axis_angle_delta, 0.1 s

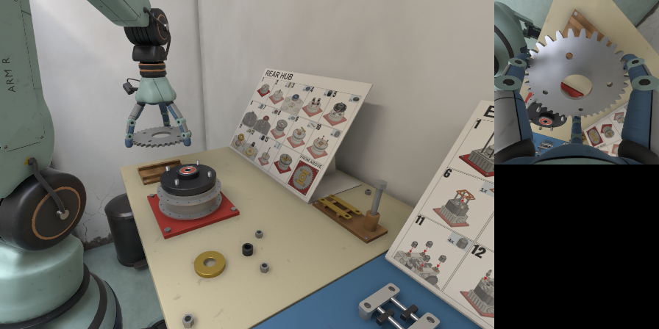R 229 201 122, 0 0 -100, 100 5 0, 142, tips 0 -80 147, 68 39 147, -69 39 147. Base. Camera 66 -462 345, 49 76 -42, 84 -54 1

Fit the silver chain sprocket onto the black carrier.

position: 0.2 -4.0 1.9; rotation: -0.92 0.24 -0.30 0.3; gripper: 12.8; thumb: -0.1 4.0 0.5; index: -5.0 -3.1 0.1; middle: 4.9 -3.2 0.2
